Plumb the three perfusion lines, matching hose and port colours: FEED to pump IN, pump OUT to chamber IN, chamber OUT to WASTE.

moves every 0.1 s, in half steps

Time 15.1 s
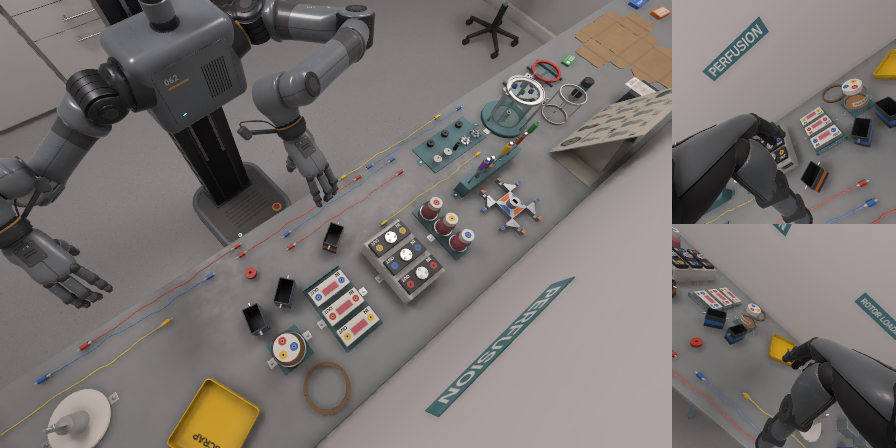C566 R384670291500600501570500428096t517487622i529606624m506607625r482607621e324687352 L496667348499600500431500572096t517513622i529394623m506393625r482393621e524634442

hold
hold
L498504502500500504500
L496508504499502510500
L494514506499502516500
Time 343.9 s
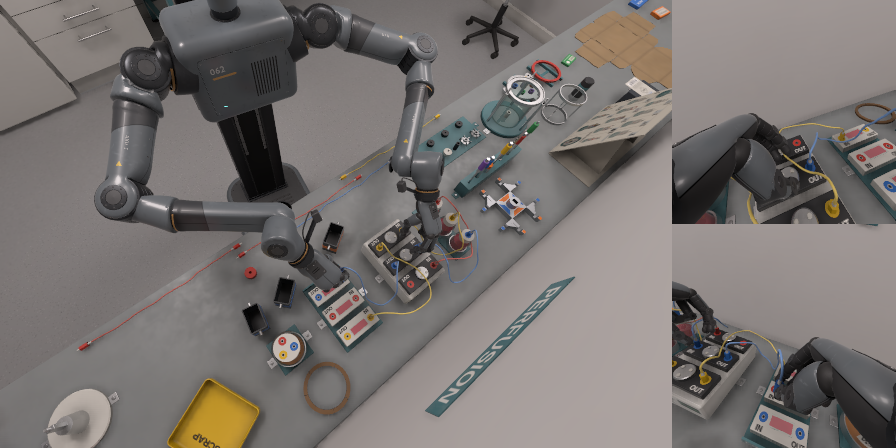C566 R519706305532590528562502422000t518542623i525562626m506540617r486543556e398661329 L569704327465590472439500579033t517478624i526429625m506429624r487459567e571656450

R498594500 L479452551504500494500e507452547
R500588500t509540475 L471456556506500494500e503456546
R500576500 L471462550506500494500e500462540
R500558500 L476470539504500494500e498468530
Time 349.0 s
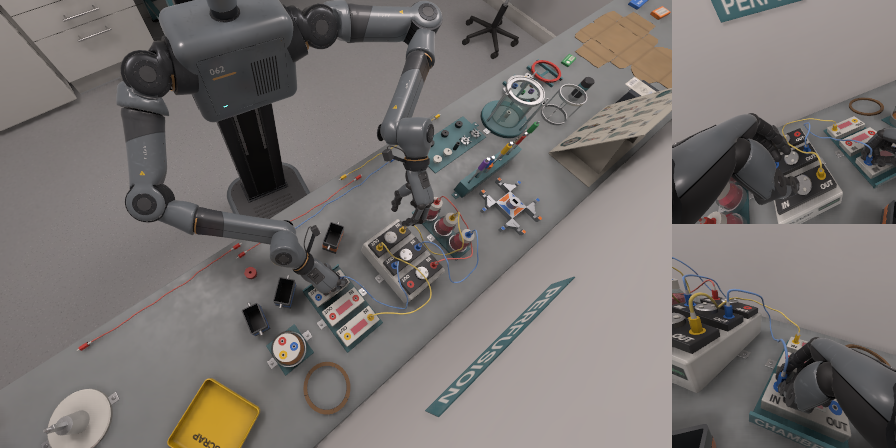C566 R521737309539589523561494421000t516550619i525568627m506540616r486543556e400681339 L562693342471593476438501579033t517478624i526429625m506429624r487459567e572643463

Rt504520489i498479494m500496498
Rt500500501i500499500m500499500
Rt500499500i500501500m500501500
Rt499499500i500501500m500502500
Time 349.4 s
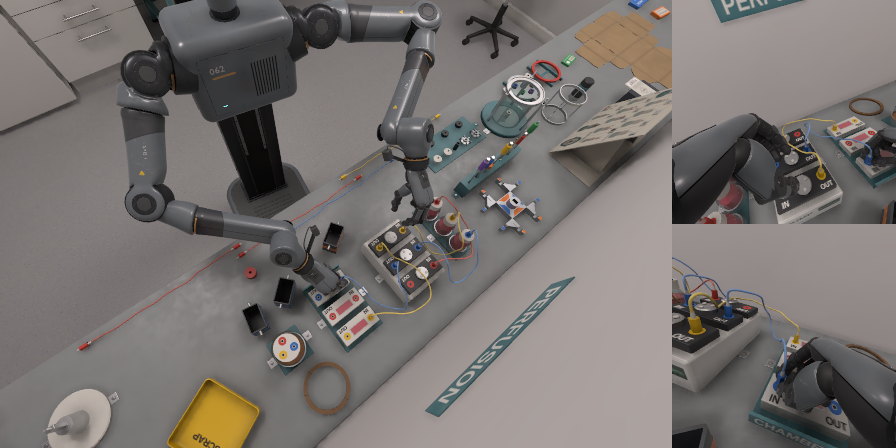C566 R520737309539589523561494421000t518548620i526571628m506541617r486543556e400681339 L562693342471593476438501579033t517478624i526429625m506429624r487459567e572643463

Rt499499499i500501500m500503500
Rt498498499i500501499m500503500
Rt498488502i500502498m500515505r500499504
Rt498484504i500499497m500518507r500497506
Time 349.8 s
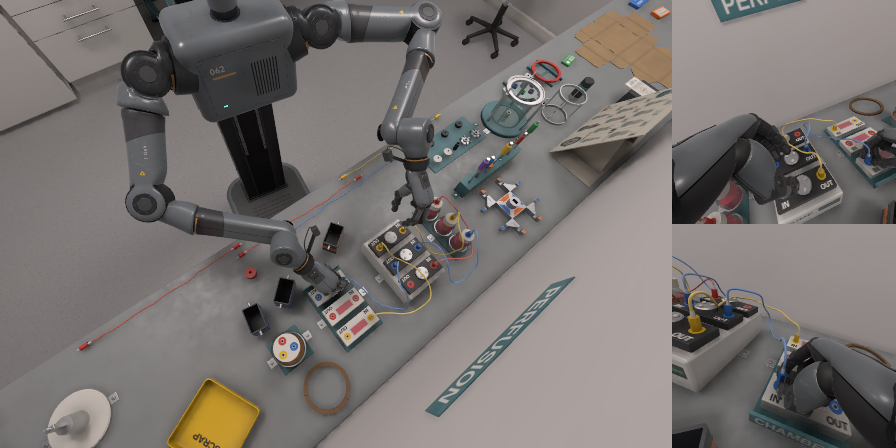C566 R521738309539589523561494421000t518546619i526573626m506545616r487542558e400681339 L562693342471593476438501579033t517478624i526429625m506429624r487459567e572643463

Rt498483505i500496497m500519508r500498507
Rt498487504i500495499m500518508r500499506
Rt499489502m500516506r500500504
Rt499490502m500515506r500500503
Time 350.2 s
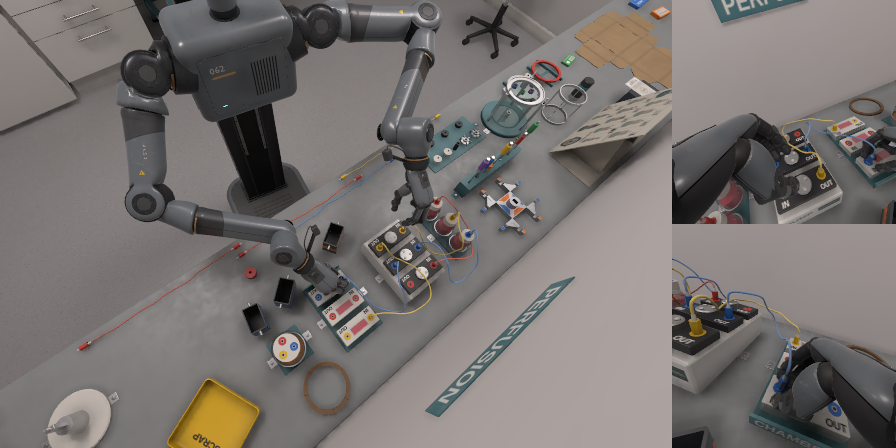C566 R521737309539589523561493421016t517532623i526569625m506560622r487540565e400681339 L562693342471593476438501579033t517478624i526429625m506429624r487459567e572643463

Rt499491501i500498500m500514505
Rt499493501i500498500m500513505
Rt500498500i500498500m500513505
Rt500502500i500498500
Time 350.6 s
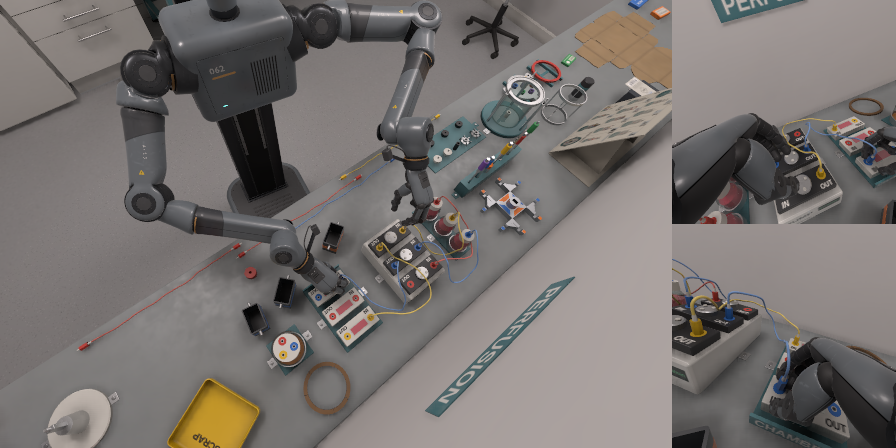C566 R521736309539589522561493421025t517525624i525568625m506564623r487540566e400681339 L561693342471593476438501579033t517478624i526429625m506429624r487459567e572643463

R502506496502500504500t500504499m500512505
R504498494502498508500m500512505
R506490494501498510500
R508484494501500510500m500505502
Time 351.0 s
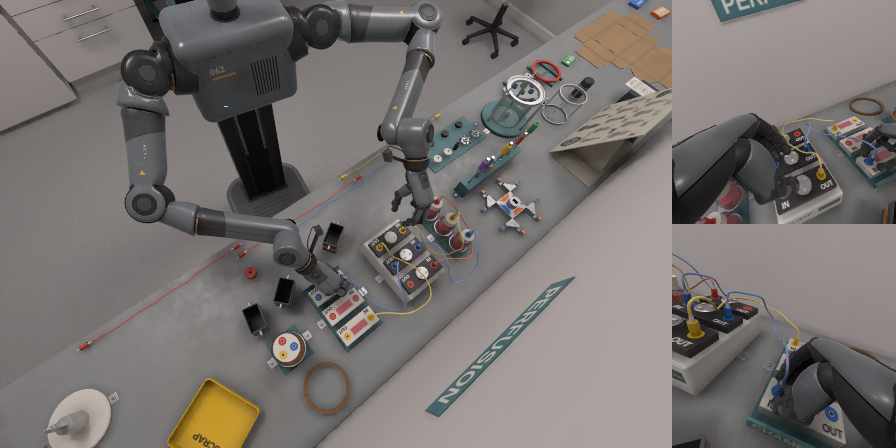C566 R521735308534591523562497421026t517529623i525566625m506575628r487540566e402678337 L562693341471593476438501579033t517478624i526429625m506429624r487459567e572643463

R510478497502500508500i500498499m500496499
R506478496500500508500i500499500m500491497
R504484498500500506500i500499500m500491497
Rm500494498
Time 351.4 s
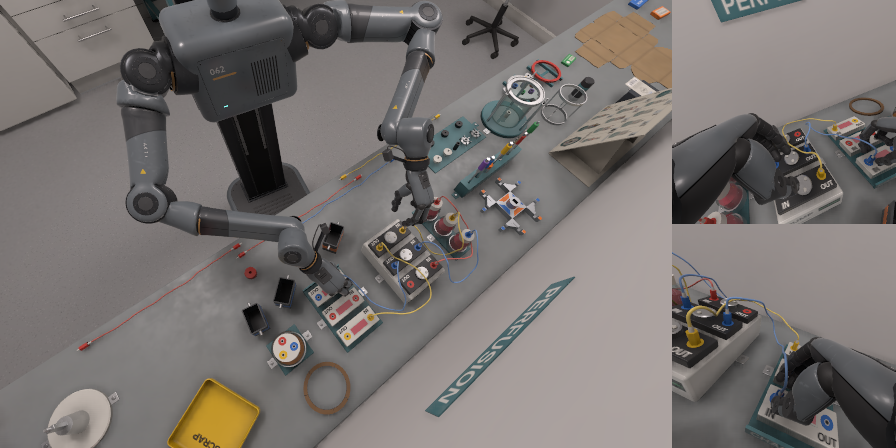C566 R523731307529593523562500421021t517529623i525565625m506567625r487540566e405675335 L562693342471593476438501579033t517478624i526429625m506429624r487459567e572643463

hold
hold
hold
R494498500t500503501i500495500m500494500
R490498499
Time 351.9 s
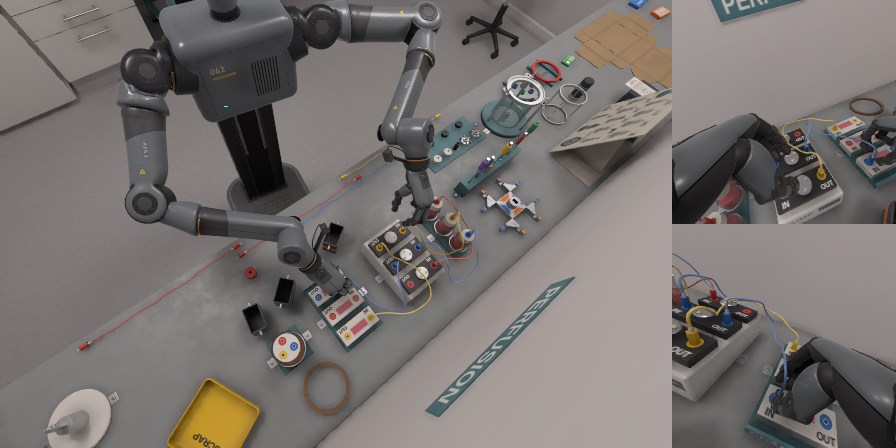C566 R522731307529593523562500421016t517530624i525563625m506562625r487540566e405674335 L562693341471593476438501579033t517478624i526429625m506429624r487459567e572643463

R492500500t500504500i500495500m500494500
Rt500506500i499495500m500494500
Rt500506500i500495500m500494500
Rt500505500i499494500m500494500
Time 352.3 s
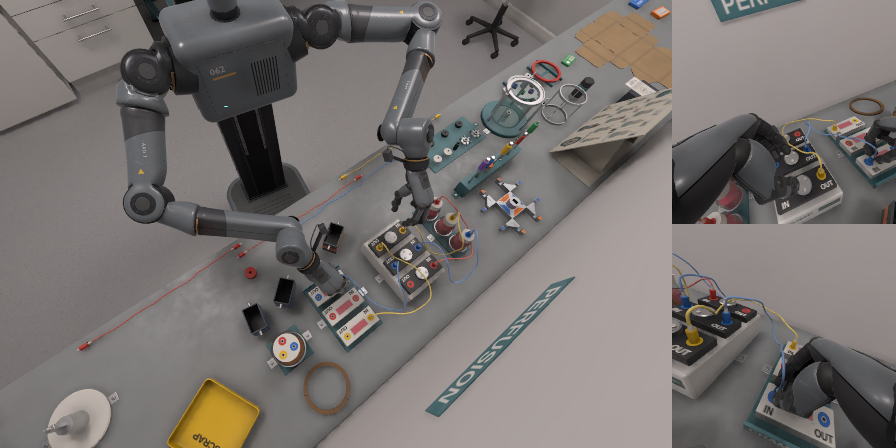C566 R521731307529593523562500421004t517536624i524557625m506555625r487540566e404674335 L562693341471593476438501579033t517478624i526429625m506429624r487459567e572643463

Rt500506500i499494500m500495500
Rt500506500
R502502500t500506500i499493499m500494500
R506506500t500508499
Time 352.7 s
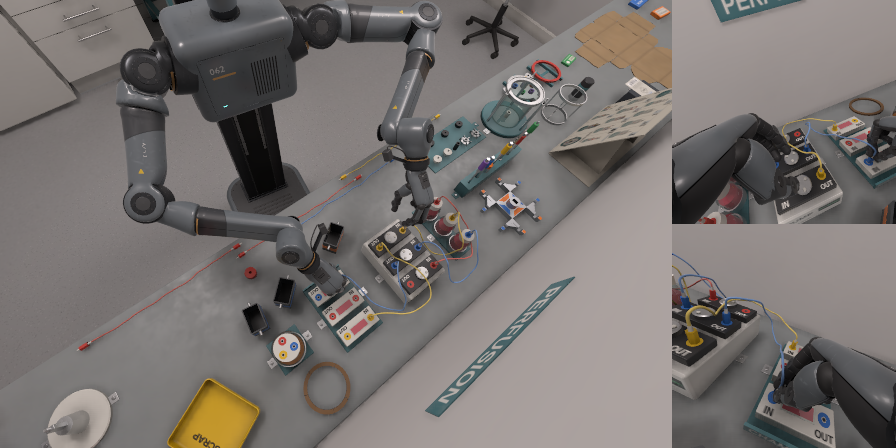C566 R522731307530593523562500421000t517539625i524553626m506549626r487540566e404674335 L562693342471593476438501579033t517478624i526429625m506429624r487459567e572643463

R506512500t501508497m500497498
R506520500t501517494i499490496m500494496r500500498
R504528500t502524491i499487495m500491494r500500497
R500538500t503525491i499486495m500491495
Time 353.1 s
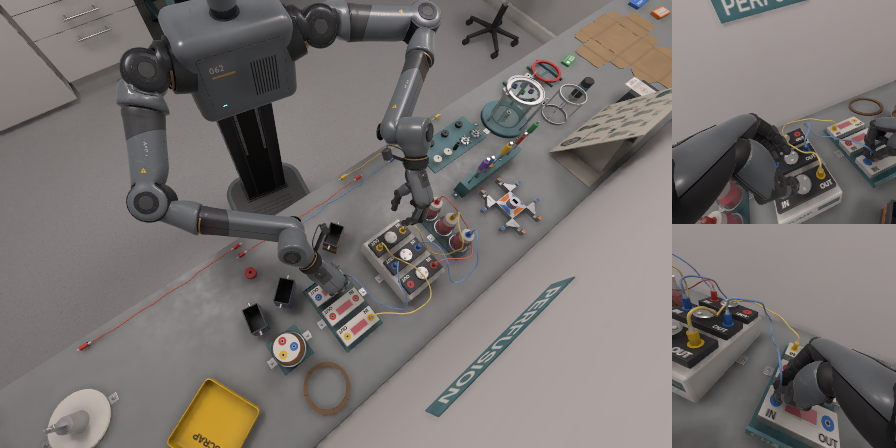C566 R523731307530592523562499421000t517540624i524553626m506546624r487541564e405675335 L561693342471593476438501579033t517478624i526429625m506429624r487459567e572643463

R498544498r500500497
R496548496r500500497
Rt502524490
R500542500m500493496r500500497
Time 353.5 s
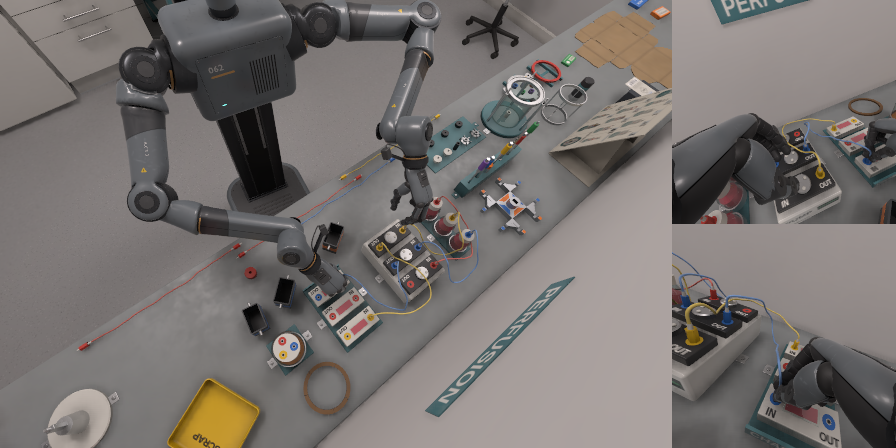C566 R523733307531592523562499421000t517540625i524553626m506545623r487541561e406676336 L561693342471593476438501579033t517478624i526429625m506429624r487459567e572643463

L506506494
Rr500501497
L506504494
R500540500r500501498
R500534500r500501498e504502502
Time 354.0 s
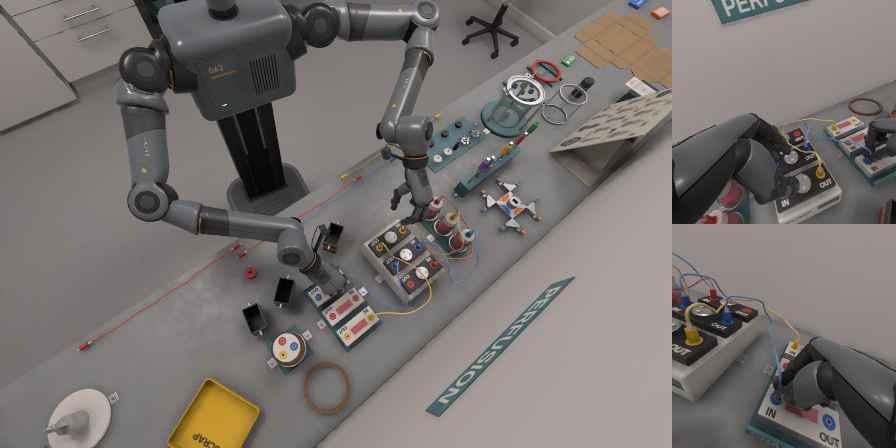C566 R523733307531592523562499421000t517540625i524552625m506545623r487542558e406676336 L561693342471593476438501579033t517478624i526429625m506429624r487459567e572643463

R500524500r500501499
R500516500500500502500
R500506500500500500500
R500504500 L500502496
